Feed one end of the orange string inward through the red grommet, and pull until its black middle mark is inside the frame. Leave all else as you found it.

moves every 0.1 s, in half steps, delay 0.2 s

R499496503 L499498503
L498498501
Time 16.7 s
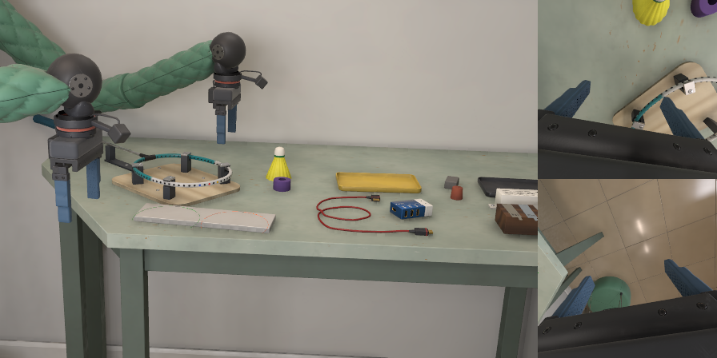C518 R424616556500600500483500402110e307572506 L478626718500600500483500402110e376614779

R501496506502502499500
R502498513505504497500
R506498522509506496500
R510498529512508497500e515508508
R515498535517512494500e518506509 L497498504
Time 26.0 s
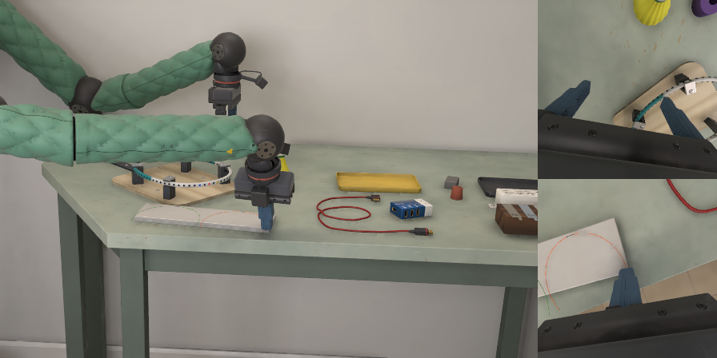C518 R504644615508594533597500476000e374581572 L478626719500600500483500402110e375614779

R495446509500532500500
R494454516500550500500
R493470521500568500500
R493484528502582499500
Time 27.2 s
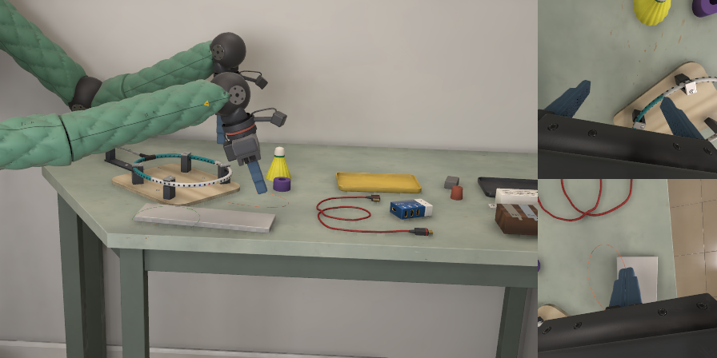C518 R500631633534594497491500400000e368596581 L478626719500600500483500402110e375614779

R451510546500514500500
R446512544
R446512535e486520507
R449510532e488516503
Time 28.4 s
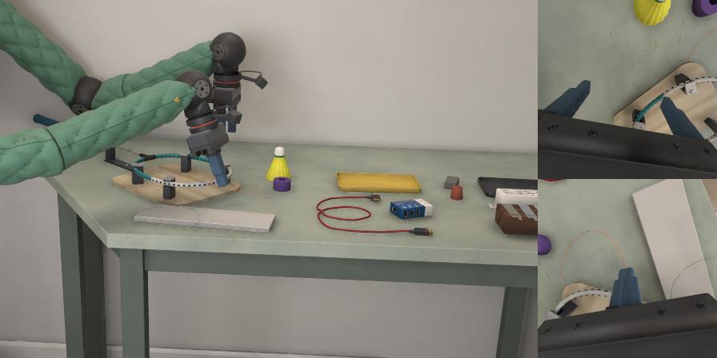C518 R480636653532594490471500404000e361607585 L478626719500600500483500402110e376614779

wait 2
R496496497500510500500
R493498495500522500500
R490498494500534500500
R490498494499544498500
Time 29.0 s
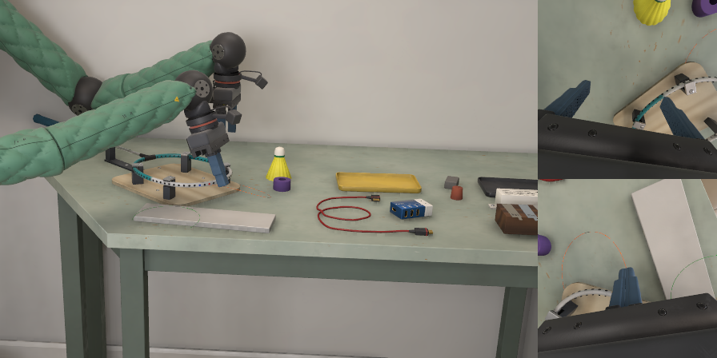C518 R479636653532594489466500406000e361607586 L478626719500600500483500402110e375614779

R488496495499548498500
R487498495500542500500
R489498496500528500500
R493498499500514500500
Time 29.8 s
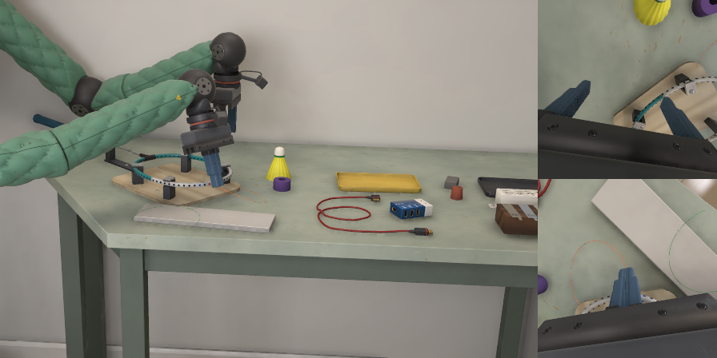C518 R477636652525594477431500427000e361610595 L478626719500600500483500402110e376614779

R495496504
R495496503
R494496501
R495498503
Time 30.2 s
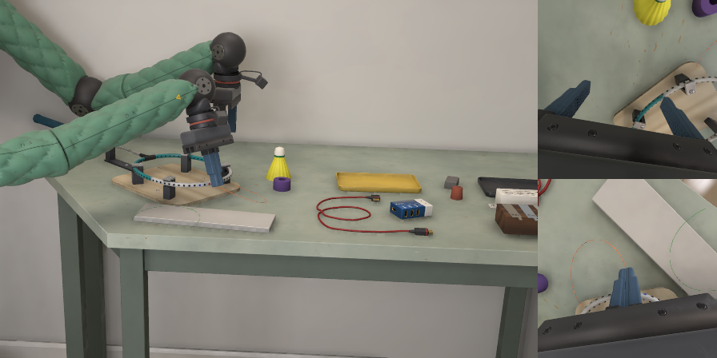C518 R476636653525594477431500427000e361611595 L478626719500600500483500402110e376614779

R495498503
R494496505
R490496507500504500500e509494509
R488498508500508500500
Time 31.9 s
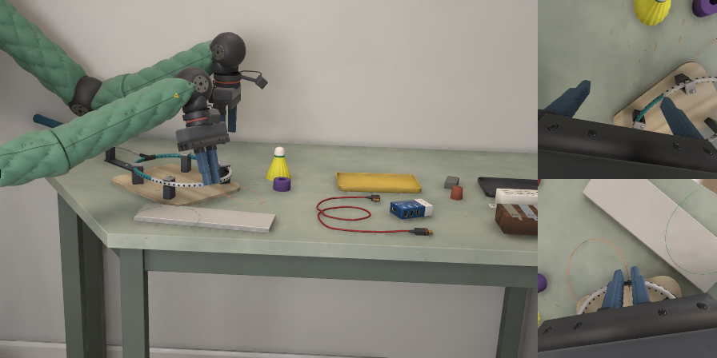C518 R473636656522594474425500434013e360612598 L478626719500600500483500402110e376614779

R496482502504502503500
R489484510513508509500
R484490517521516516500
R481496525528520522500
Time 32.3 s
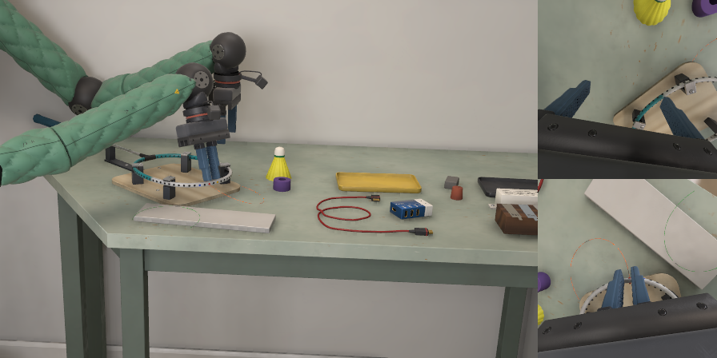C518 R472633657519596478423500436013e361612599 L478626719500600500483500402110e376614779

R480498528531522523500
R483502520527518518500
R488506512516512510500
R493504504507506505500
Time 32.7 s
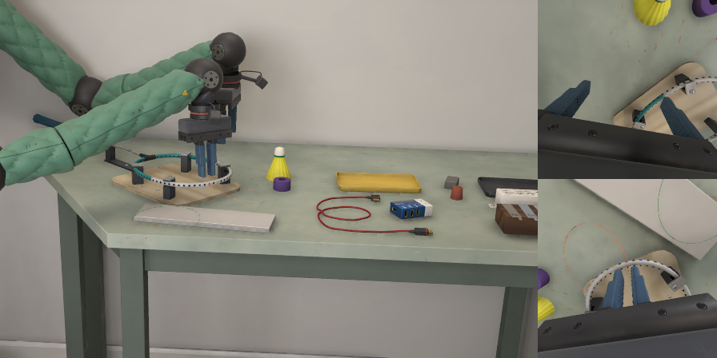C518 R469634663502600497415500448013e360614608 L478626719500600500483500402110e376614779

R496500502
hold
hold
hold
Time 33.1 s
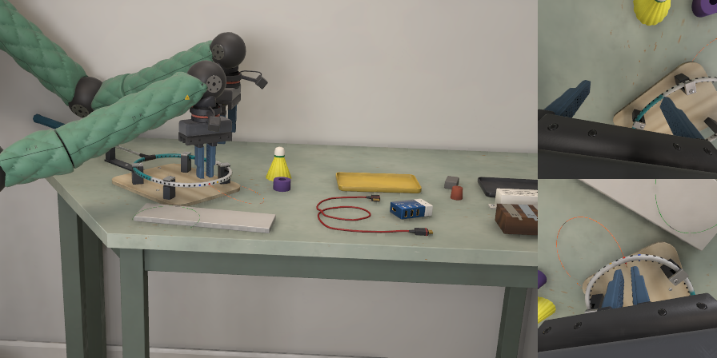C518 R468635664500600500413499450013e360615610 L478626719500600500483500402110e376614779

hold
hold
R498498496
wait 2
R497496499
hold
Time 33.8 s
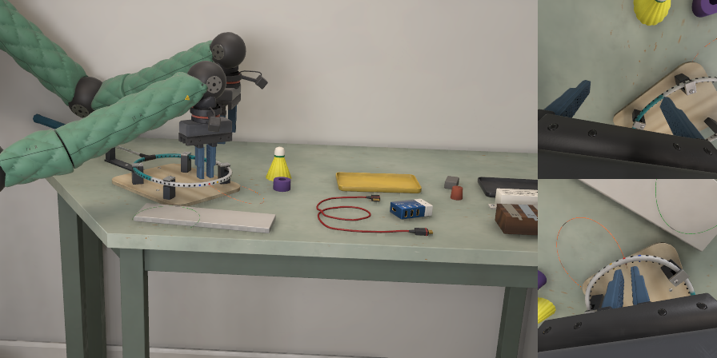C518 R469635663500600500413499450013e360615609 L478626719500600500483500402110e376614779

R497500499
R496506497
R496512497
R496514497
R497510499
hold
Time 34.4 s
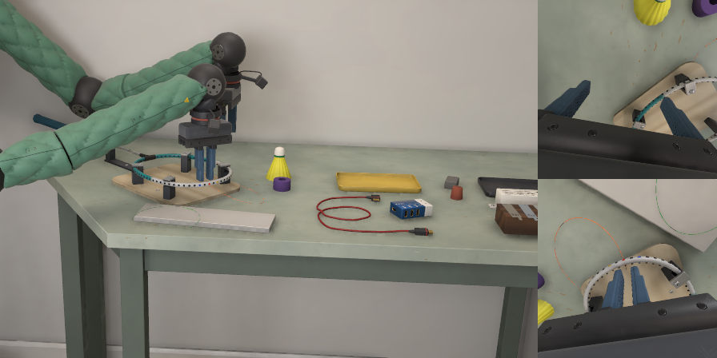C518 R468637663500600499413499450013e359616609 L478626719500600500483500402110e376614779

hold
R497496499502500499496
hold
hold
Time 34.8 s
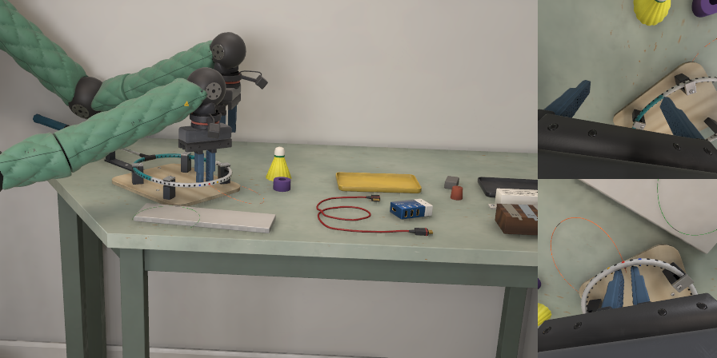C518 R468638663500600500413499450013e358616609 L478626719500600500483500402110e376614779

R499496498500500500497
hold
hold
hold
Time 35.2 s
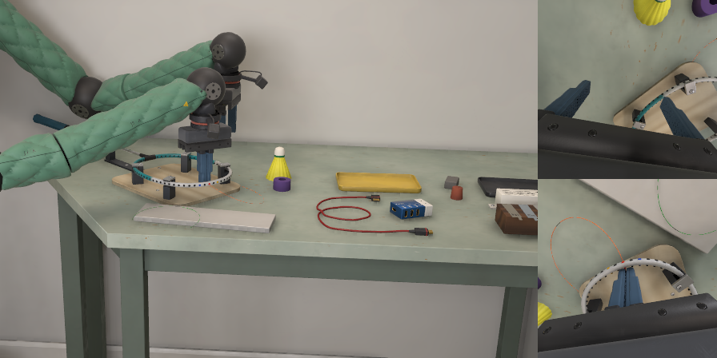C518 R468638663500600500413500450000e358616609 L478626719500600500483500402110e376614779

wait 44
R495496503
R489496510
R481494520
R473492531503500501500
R462488541505498502500e495506518
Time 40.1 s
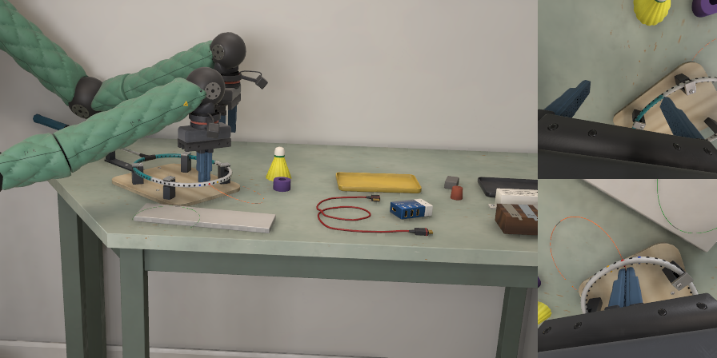C518 R467638665500600500413500450000e358617610 L478626719500600500483500402110e376614779

R455488544507494505500
R449488545511492508500
R444488545515492508500e491510509
R442488546515492508500e498500483
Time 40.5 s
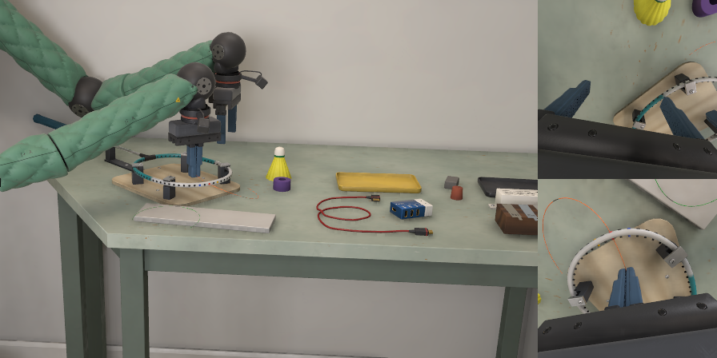C518 R459636674497600504415500447000e354621614 L478626719500600500483500402110e376614779

R441492544516490510500e507490470
R441494544517490512500e510486466
R443496543515490513500e512486470
R450496538514492511500e512486474
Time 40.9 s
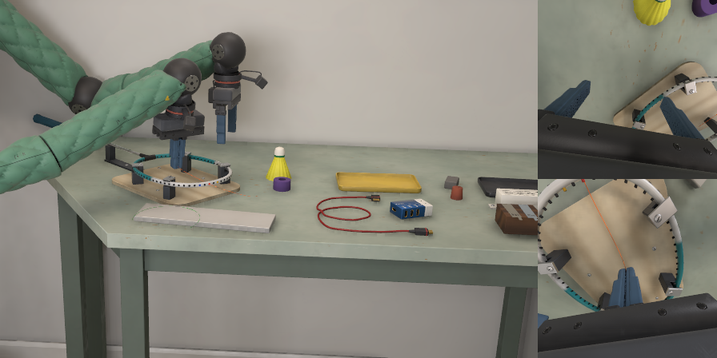C518 R447635684490598515419500442000e353621608 L478626719500600500483500402110e376614779

R459494531512494510500e512486479
R470494521508496507500e513484485
R483498511e513488489
R491498504504498503500e509492496
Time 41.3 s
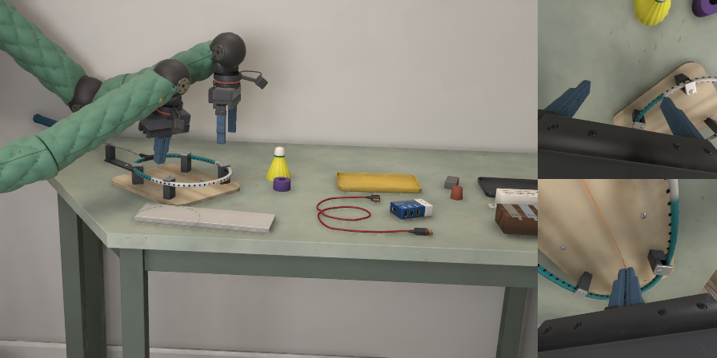C518 R437634692482596522422500437000e354619602 L478626719500600500483500402110e376614779

hold
hold
R497496499
hold
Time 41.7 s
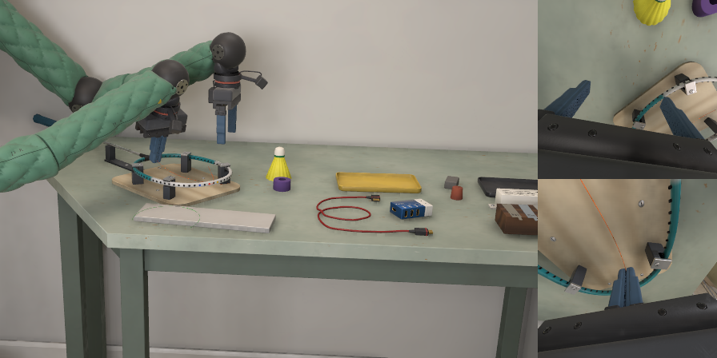C518 R436634693480595524423500436000e355618601 L478626719500600500483500402110e376614779

hold
hold
hold
R497498499499500498540
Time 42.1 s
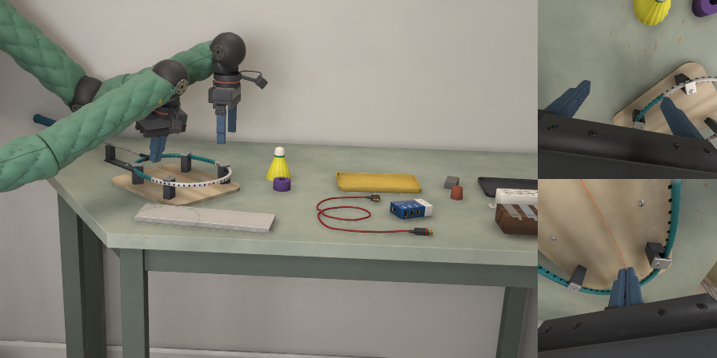C518 R436634693480595524423500436000e355618601 L478626719500600500483500402110e376614779

R497498499499500498540
R497496499500500500540
R499496498500500500535
hold
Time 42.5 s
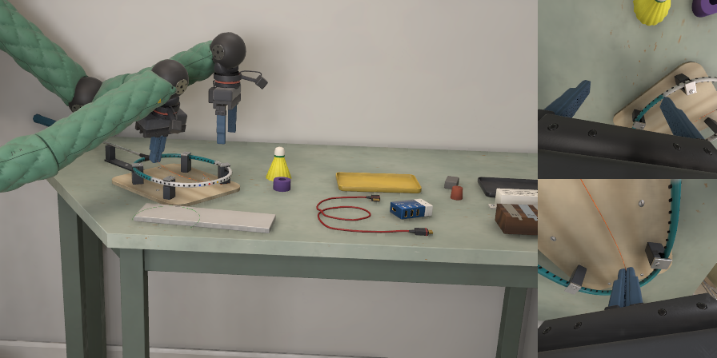C518 R436635693480595523423500436019e355618601 L478626719500600500483500402110e376614779

hold
R496494497
R496486497e511488495
R496476493e520476481
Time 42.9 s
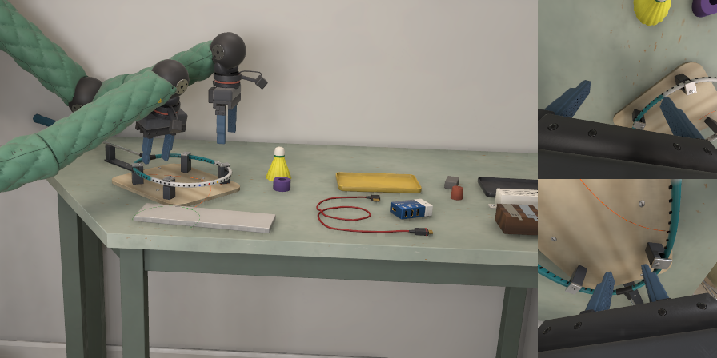C518 R436634693480595523423500436044e355618601 L478626719500600500483500402110e376614779

R497456484e533456459
R493438472e541438438
R491422460e548418416
R491418453e547406410
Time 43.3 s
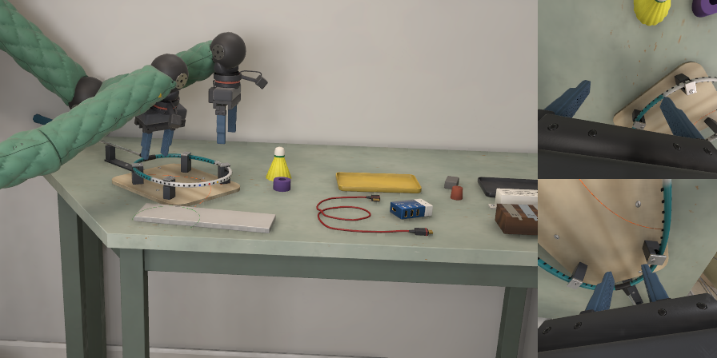C518 R436628691481595523423500436044e360610591 L478626719500600500483500402110e376614779

R491420453e541404415
R491430458e532412429
R492452470e519440453
R495470480e512462474
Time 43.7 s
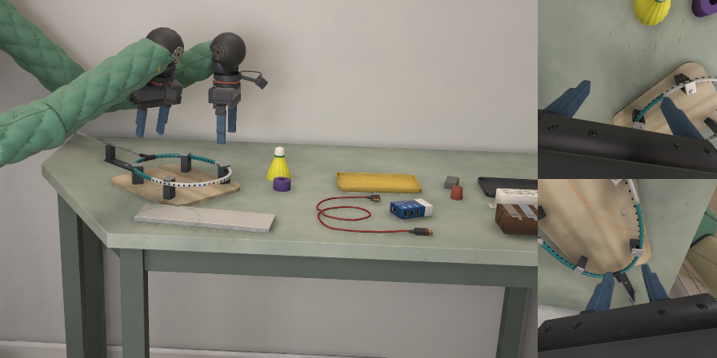C518 R434612682481595523423500436044e368591573 L478626719500600500483500402110e375614779

R496484491e507482492
Re504494500
hold
hold
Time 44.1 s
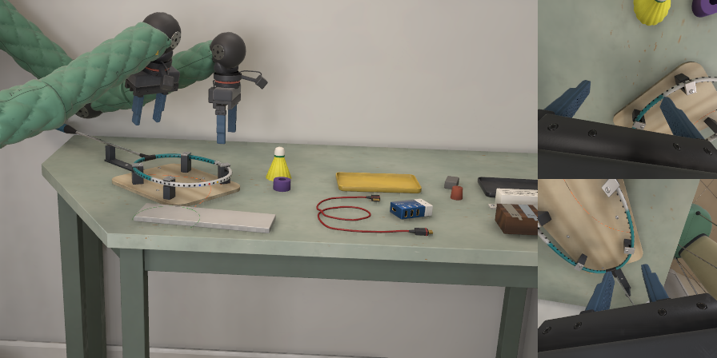C518 R433607678481595523423500437044e369585568 L478626719500600500483500402110e375614779

hold
hold
hold
hold
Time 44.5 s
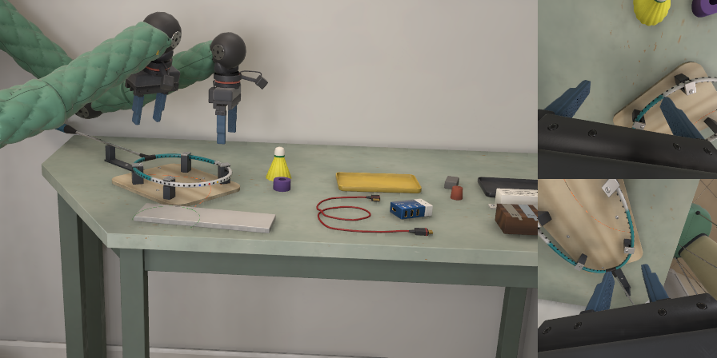C518 R433607678480595523423500437044e369585568 L478626719500600500483500402110e376614779

hold
hold
hold
hold
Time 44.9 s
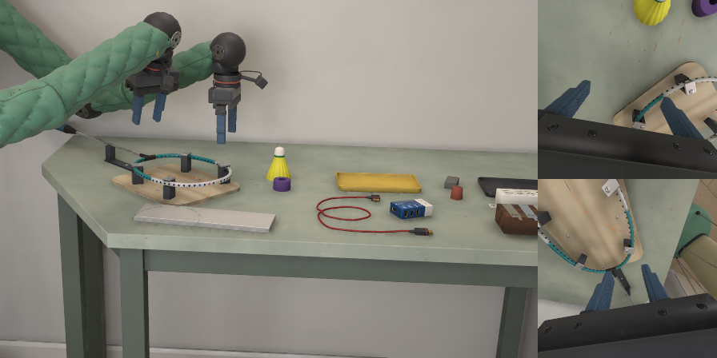C518 R433607678480595523423500437044e369585568 L478626719500600500483500402110e376614779

done
